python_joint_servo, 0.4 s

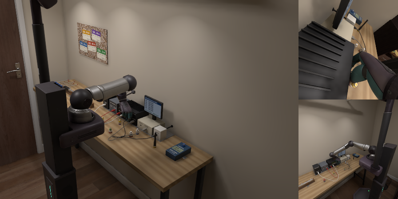R joints -7 89 59 61 98 -94 -12, 547 233 46, 5 9 -99, -19 -98 -10, 6, tips 13 39 123, 24 60 127, 5 61 126, -10 43 56, -22 42 51. Torso joints 844. Base. Camera -537 -1163 969, 62 67 -40, 74 -67 4
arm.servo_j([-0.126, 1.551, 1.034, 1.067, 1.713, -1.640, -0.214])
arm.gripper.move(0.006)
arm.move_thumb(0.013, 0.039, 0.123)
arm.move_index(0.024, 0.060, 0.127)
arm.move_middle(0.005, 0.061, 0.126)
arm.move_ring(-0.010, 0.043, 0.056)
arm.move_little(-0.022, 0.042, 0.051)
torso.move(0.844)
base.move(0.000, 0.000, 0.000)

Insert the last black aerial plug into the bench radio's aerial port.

arm.servo_j([-0.094, 1.540, 1.050, 1.141, 1.687, -1.631, -0.169])
arm.gripper.move(0.000)
arm.move_thumb(0.018, 0.063, 0.112)
arm.move_index(0.021, 0.042, 0.120)
arm.move_middle(0.006, 0.047, 0.119)
arm.move_ring(-0.010, 0.043, 0.055)
torso.move(0.842)
base.move(0.001, 0.000, 0.000)
